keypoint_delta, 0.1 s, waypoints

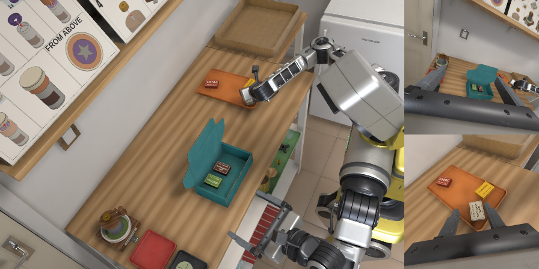R 19 1106 1043, -24 67 70, 95 0 32, 55. L -21 810 352, -73 23 64, 63 -16 76, 110. Base. Camera 1203, -13 79 60, 99 16 0

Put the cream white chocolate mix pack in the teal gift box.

R499499506503501502504501499 L500500499 B500500500
